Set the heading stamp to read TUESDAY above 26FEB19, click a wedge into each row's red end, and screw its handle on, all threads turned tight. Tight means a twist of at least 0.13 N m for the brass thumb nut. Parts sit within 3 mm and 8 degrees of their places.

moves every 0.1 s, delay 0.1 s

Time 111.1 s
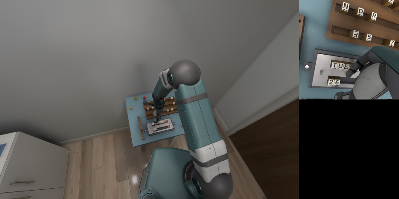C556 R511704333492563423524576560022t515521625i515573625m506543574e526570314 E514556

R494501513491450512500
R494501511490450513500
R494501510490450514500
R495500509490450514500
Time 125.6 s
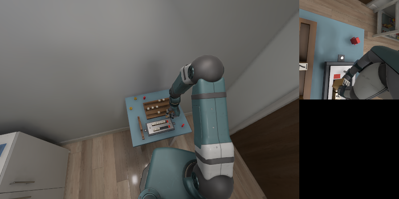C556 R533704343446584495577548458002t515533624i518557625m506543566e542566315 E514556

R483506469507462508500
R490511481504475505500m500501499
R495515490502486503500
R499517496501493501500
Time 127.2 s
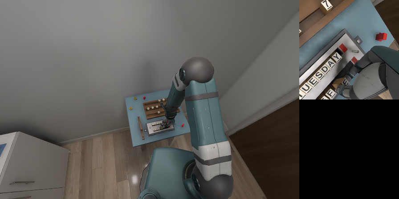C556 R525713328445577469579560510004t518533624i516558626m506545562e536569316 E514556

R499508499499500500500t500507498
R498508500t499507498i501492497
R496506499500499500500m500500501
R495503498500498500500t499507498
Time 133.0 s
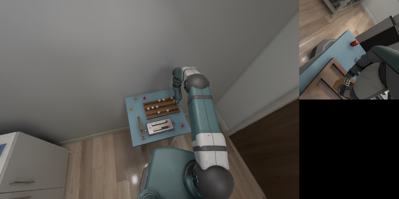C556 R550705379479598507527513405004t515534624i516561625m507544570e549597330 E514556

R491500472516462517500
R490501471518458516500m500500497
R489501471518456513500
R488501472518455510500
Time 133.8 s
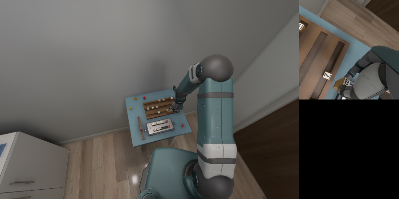C556 R539704356440580494580560503004t515534624i516561625m507544564e548565315 E514556

R484499473519450495500
R483498473519449492500
R482498472520449489500
R480499471520449487500
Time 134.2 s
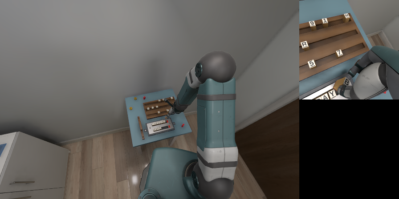C556 R534704344457587478555545570004t515534624i516561625m507544563e544560311 E514556

R480499471520452486500
R481500473519456485500
R485504478515465488500
R489509484511476491500
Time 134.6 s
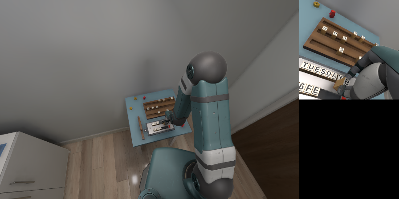C556 R528704332491599486497514599004t515534624i516561625m507544563e537560310 E514556

R493513491506487495500
R496516497502495498500
R499515500
R500511500
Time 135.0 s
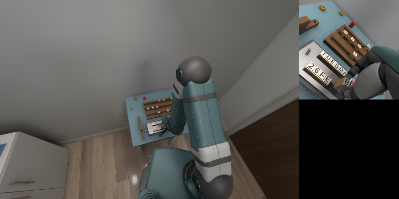C556 R525709328503600496475505597004t515534624i516561625m507544563e532567315 E514556

hold
R499502500
hold
R500500500
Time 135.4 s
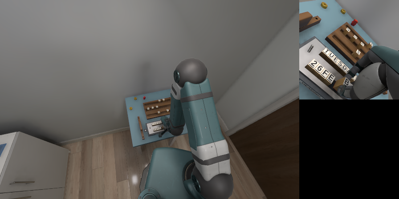C556 R525712328502600496475505597004t515534624i516561625m507544563e531571317 E514556

hold
hold
R500501499502501501500
R501501499503503503500t502514496i502485495m500501499
R501502499503505504500i502486495
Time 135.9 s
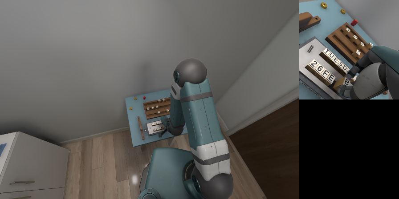C556 R525712328502600497475504597004t515534624i516561625m507544563e531571317 E514556

R501503499503505504500t502513496
R501507499i502487496
R500510499502501501500
R499511499501500500500
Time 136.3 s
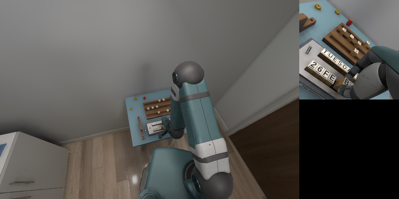C556 R525714328497600501481499598004t516534624i515561625m507545562e531576320 E514556

R498509499500499500500
R497504499t501512496
R497501499500499500500
R498500499
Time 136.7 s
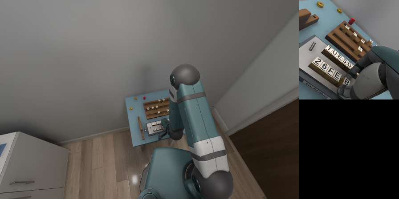C556 R524717327496600501480498598004t516534624i515561625m507545562e530580322 E514556

hold
hold
Rt501509497i502490497
Rt500503499i500497499
Rt500499500i500501500
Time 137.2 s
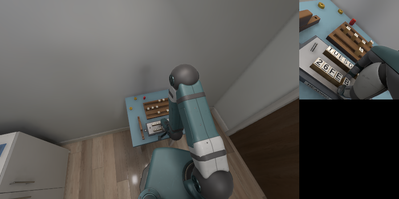C556 R524717327496600501480498598005t516534624i515561625m507545562e530580322 E514556

Rt500497500i499503500
Rt500495500i500505500
Rt500487500i500511500m500499505
Rt499490500i500509500m500499504
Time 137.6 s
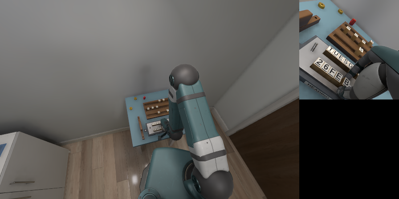C556 R524717327496600501480498598009t516531624i515564626m507545562e530580322 E514556

Ri500505500m499499508
Rm499499507
Rm500500506
Rm500500502
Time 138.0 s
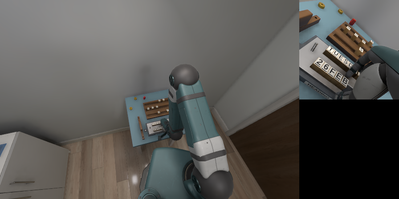C556 R524717327496600501480498598022t515521624i515573626m506543570e530580322 E514556

Rm500500502
Rm500500502
R500499500
R500497500
R500491500
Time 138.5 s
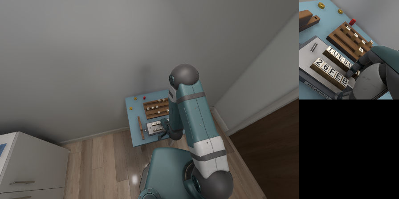C556 R524717327496600501480498598022t515521624i515573626m506543574e530580322 E514556

R500485501
R500479506
R501475513
R503477527499502499500
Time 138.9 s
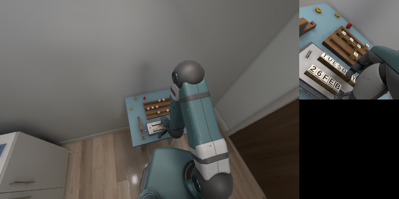C556 R524710329497600501480498598022t515521624i515573626m506543574e531573318 E514556

R504482542498503499500
R505490557498503498500
R506496567498503498500
R507499571498503498500
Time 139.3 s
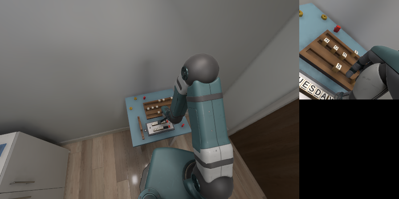C556 R525704349499600499484501599022t515521624i515573626m506543574e536563312 E514556

R508500571498502498500
R508502567499502498500
R507504562499501499500
R505509549499501499500
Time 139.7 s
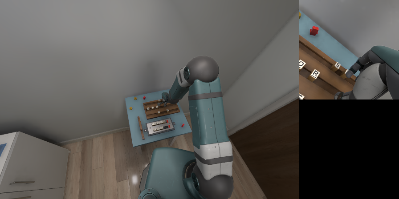C556 R528704378501600496487505599022t515521624i515573626m506543574e539568317 E514556

R504514535
R503516519
R502516507
R501511501
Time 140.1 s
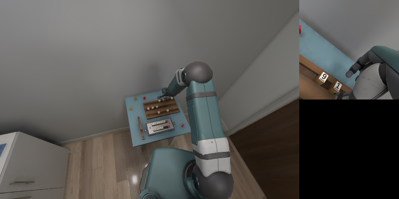C556 R530710391502600494488506599022t515521624i515573626m506543574e540578322 E514556

R500505500
R500502499
hold
hold
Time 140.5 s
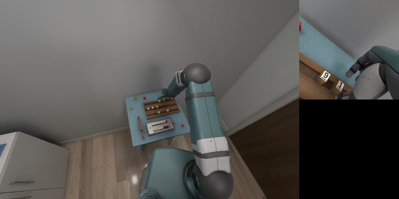C556 R530712391502600495488505599022t515521624i515573626m506543574e540581324 E514556

hold
R500503500t500505500i500494500
R500507500
R500511500i500494500
R501511501t500504500i500494500
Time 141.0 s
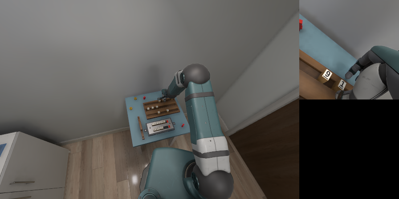C556 R530714391502600495488505599016t515525624i515568626m506543574e540582324 E514556

R501508500t500504500i500494500
R500504500i500494500
Rt500504500i501494500
Rt500504500i501494500
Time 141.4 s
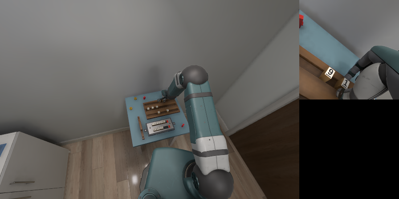C556 R530717391502600495488505599009t515528624i515562626m506543574e540585326 E514556

R500499500t500504500
R501496499t500503499i500495498
R501488499t501509497i502489495m500500498
R500479499t502515495i503483493m500500497
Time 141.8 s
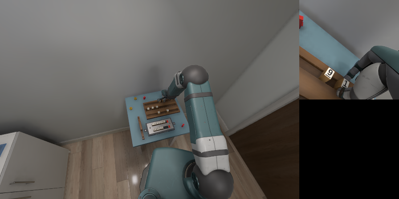C556 R530716391502600495488505599007t515529625i516559626m506543574e540584325 E514556

R500473496t502517495
R500473490500499500500m500500497
R499480477m500500497
R499488463500498500500i502484494m500500497
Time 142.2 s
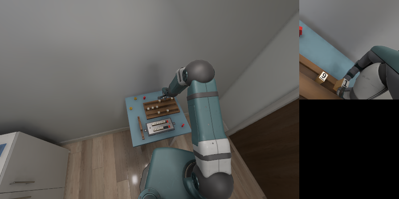C556 R530705388502600495487505599005t515531624i517558625m506544571e540575321 E514556

R499495448500498500500m500500497
R498499437500497500500
R497500431500497500500m500500497
R497500429499496500500
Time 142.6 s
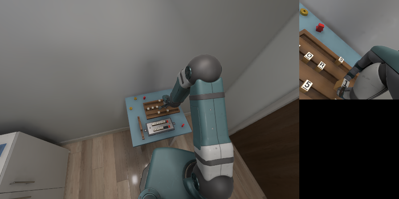C556 R529703364503600496484504599005t515530624i516558625m507544567e540566315 E514556

R498501432499496499500
R498501437500496500500m500500497
R498505450500496500500
R498509464
